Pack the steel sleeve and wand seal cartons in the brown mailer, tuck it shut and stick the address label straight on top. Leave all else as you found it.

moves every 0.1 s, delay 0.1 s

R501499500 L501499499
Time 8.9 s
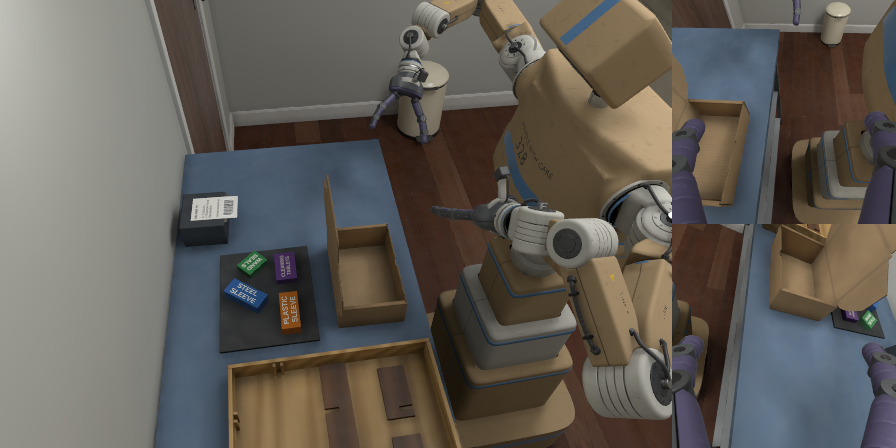C548 R536711515482557420408461493126t500426646i500574647e597664603 L563686428483559579598499521126t500575646i500426647e597672329

R501496500 L501496499
R501489499e499489500 L502490500e496494503
R502480499e499479499 L502481500e495488503
R502475500e499476500 L502475499e495483504
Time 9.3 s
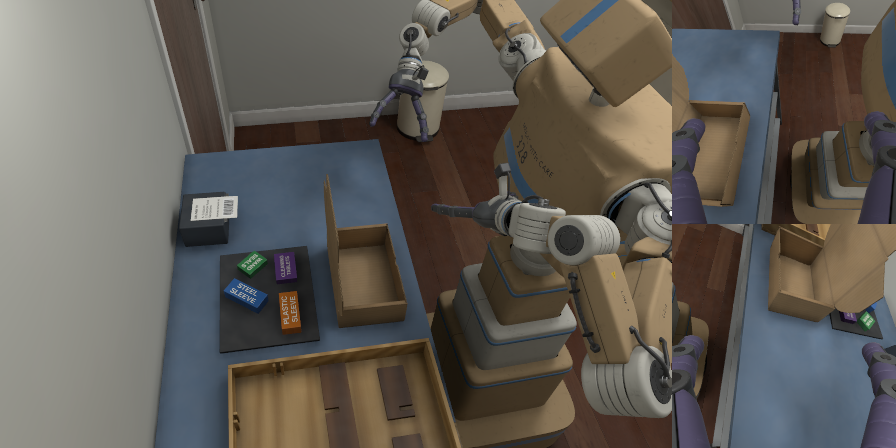C548 R536708515482557420408461493126t500426646i500574647e597662603 L563683428484559579598499521126t500575646i500426647e596671330

R502474500e499478500 L502474499e496482503
R501474499e498476500 L501475500e496480503
R501476499e498475499 L501476500e498479503
R501478500e499477500 L501478500e498481502
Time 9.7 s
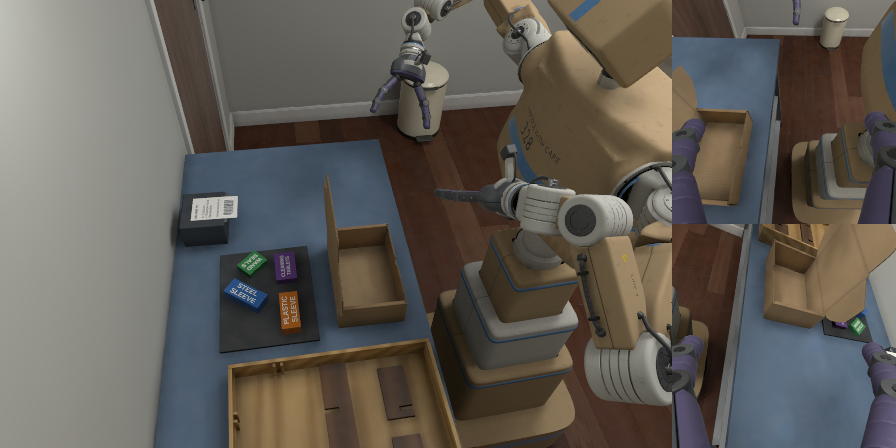C548 R536697515482557420408461493126t500426646i500574647e597652602 L563673428484559579598499521126t500575646i500426647e595663331

R502482500e498479500 L502482499e499485502
R502489500e497484500 L502489499e499491501
Re497493500 Le499498500
R501499499
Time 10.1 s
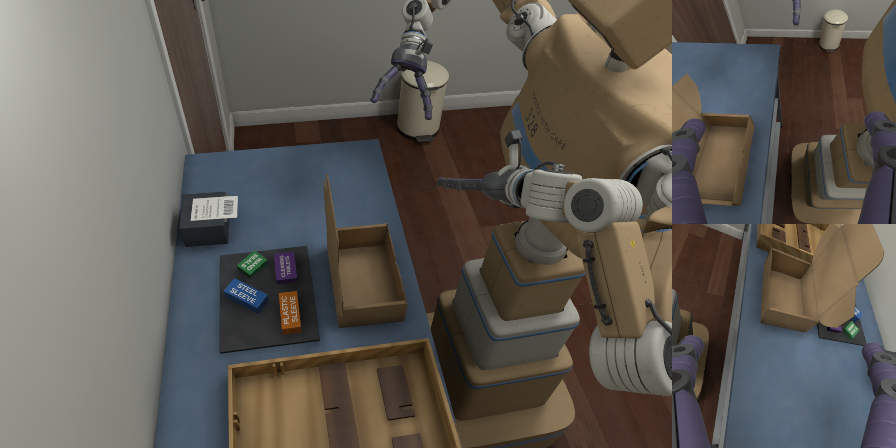C548 R536692515482557420408461493126t500426646i500574647e597642602 L563667427483559579598499521126t500575646i500426647e594656332

hold
L501498500
Lt500498500i500503500
L498503495503491490500t500488500i500512500
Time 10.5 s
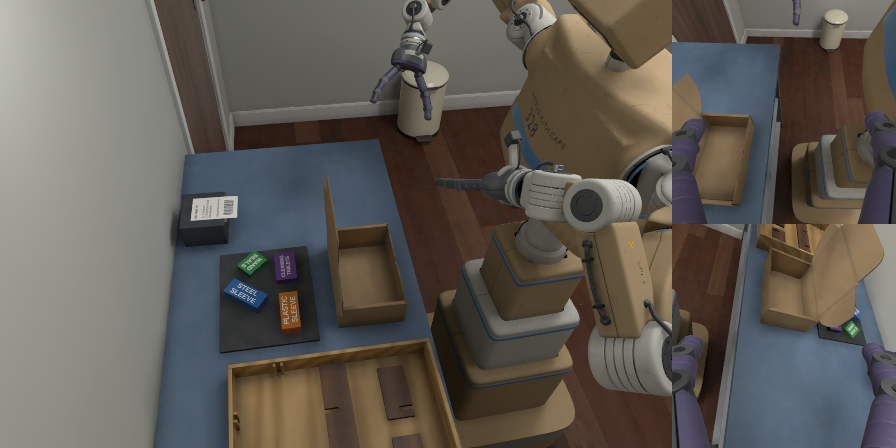C548 R536692515482557420408461493126t500426646i500574647e597642602 L563668428483559579598499521126t500574646i500427647e594657332

L492509489508479476500t500488500i500512500
L488513485511471465500t500490500i500511500
L486515484513468461500t500493500i500511500
L486516484513467458500t500494500i500511500
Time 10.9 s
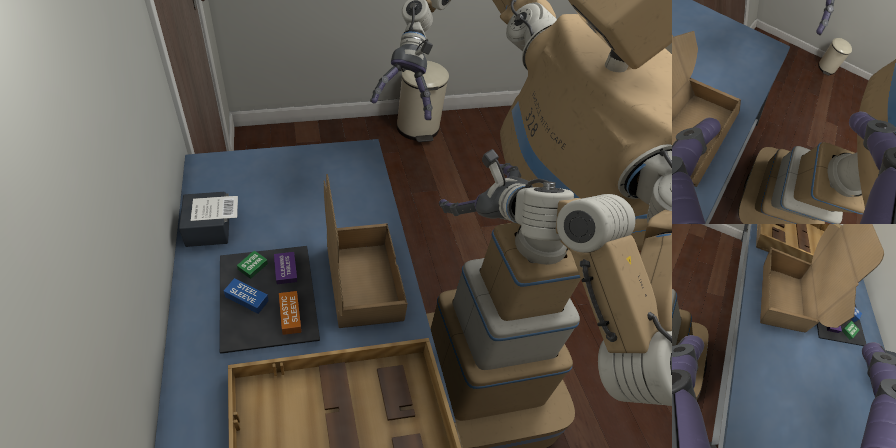C548 R536692515482557420408461493126t500426646i500574647e597642602 L558673423479555581574455550102t500560646i500442647e600662329

L486516483513467457500t500495500i500511500
L487515484513468457500t500494500i500511500
L487514485514468458500t500493500i500504500
L487514484514467457500t500492500i500504500
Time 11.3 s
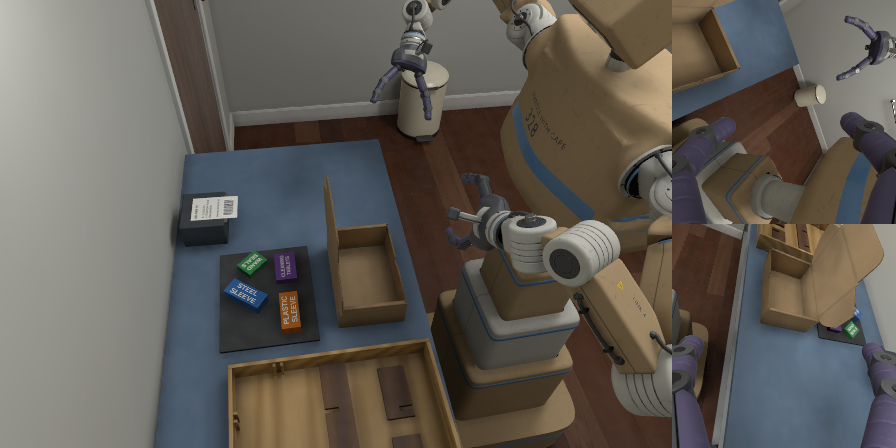C548 R536692515482557420408461493126t500426646i500574647e597642602 L551680416475553581505417556082t500552646i500454647e606666327

L488513484514468457500t500492500i500503500
L488513485514469457500t500499500i500508500
L488512486514469458500t500503500i500501500
L489512486515469457500t500499500i500500499
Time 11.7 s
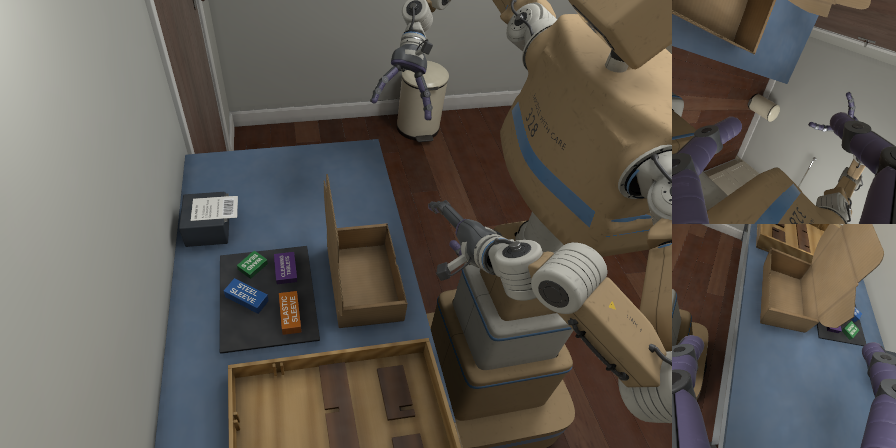C548 R536692515482557420408461493126t500426646i500574647e597642602 L546686410472553580435428524073t500548647i500459647e608669327

L489512486515468457500t500496500i500498500
L490511486516468458500
L490511487516468458500t500489499i500518498
L490510487517468457500t500500499i500501500
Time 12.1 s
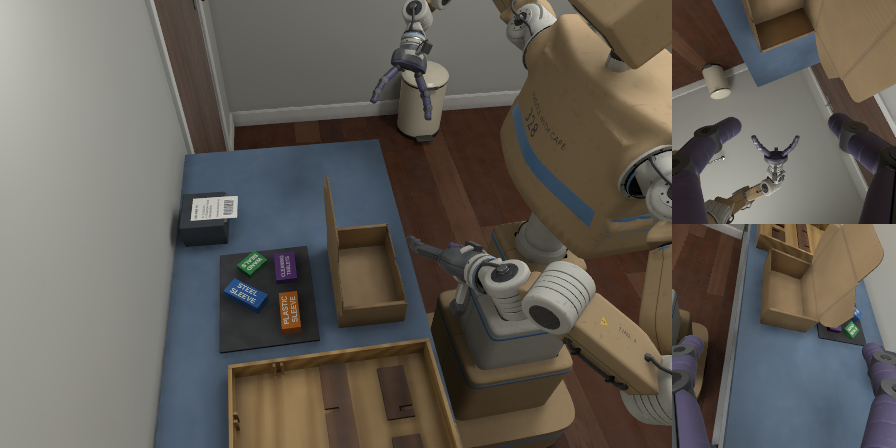C548 R536692515482557420408461493126t500426646i500574647e597642602 L541690404468553579406473480071t500544646i500457647e609671327

L491509488517469459500t500501500i500497500
L491509487518468459500t500504500
L491509487519468460500
L492509488520467460500
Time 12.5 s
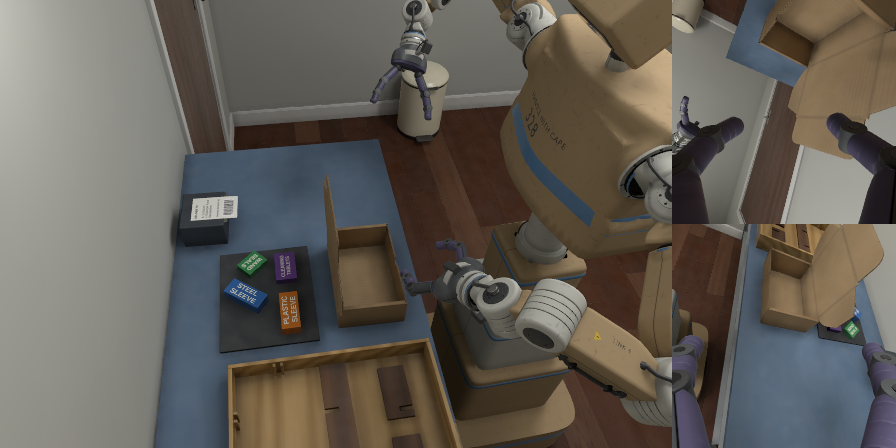C548 R536692515482557420408461493126t500426646i500574647e597642602 L537695399464553577428537442069t500543646i500458647e610674328

L493508489520467461500
L493508489521467461500
L493507489523467461500
L493507489525467462500
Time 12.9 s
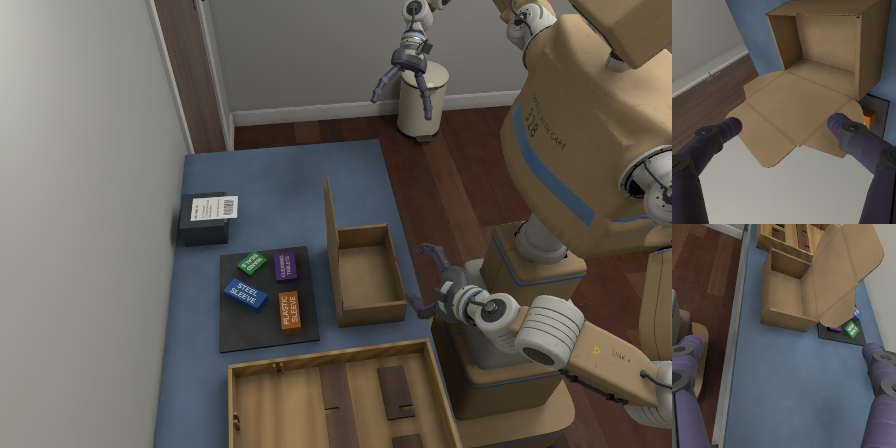C548 R536692515482557420408461493126t500426646i500574647e597642602 L532699394457551574502583444070t500544646i500457647e613678328

L494506489525467464500
L495506490527467465500
L495506490528467465500
L495506490530468467500
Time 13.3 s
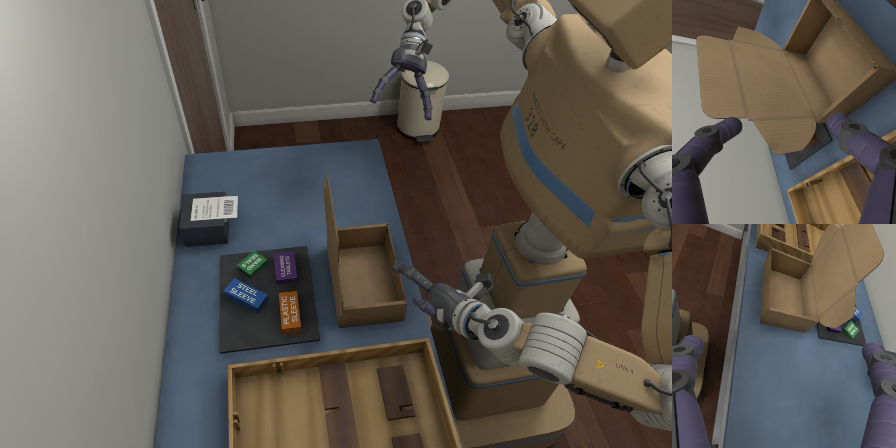C548 R536692515482557420408461493126t500426646i500574647e597642602 L529702389448548571562578493070t500544646i500457647e617683329

L495505490531467468500
L496505491533467469500
L497504492534468470500
L498503493532472475500
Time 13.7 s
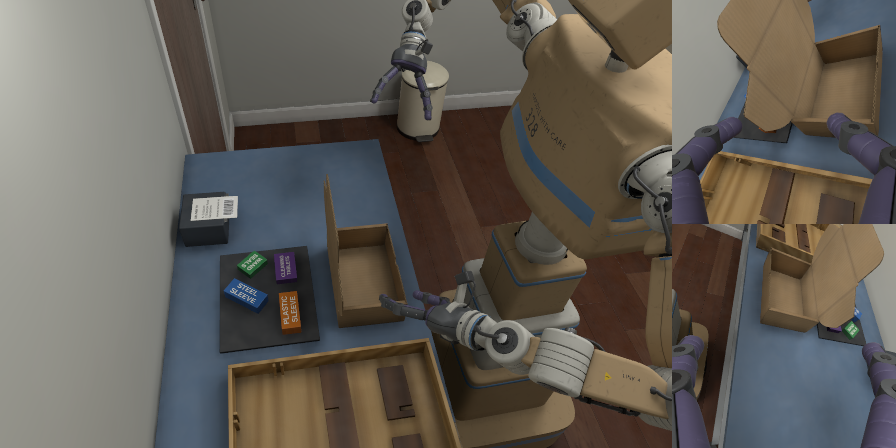C548 R536692515482557420408461493126t500426646i500574647e597642602 L527705385436542565577534554070t500544646i500457647e623689331

L498503494529476479500
L499501496519484487500
L500500498
hold
